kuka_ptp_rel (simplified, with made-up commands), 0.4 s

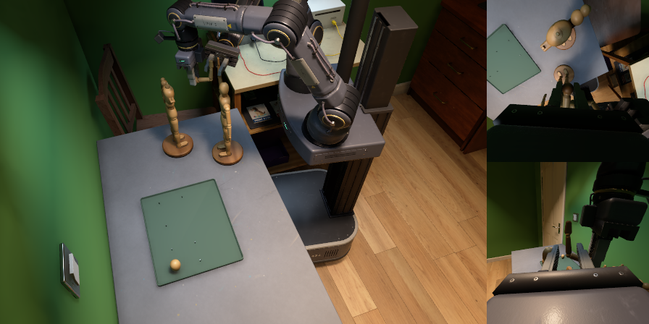R joints -40 31 -42 130 -66 -82 14, 424 14 356, 39 92 5, 90 -39 17, 34. L joints -30 40 2 70 -18 84 11, 489 10 323, -5 2 -100, -42 -91 0, 21. Torso joints 582. Base. Camera 482 1011 1088, -10 -63 -77, -99 16 -1

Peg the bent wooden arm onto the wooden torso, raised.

R: PTP_REL {A1 -1.62, A2 -7.38, A3 -2.12, A4 -0.45, A5 -4.59, A6 4.62, A7 5.13}
L: PTP_REL {A1 6.21, A2 4.52, A3 5.19, A4 -7.42, A5 -4.93, A6 0.93, A7 -31.68}
L: GRIP(0.0)
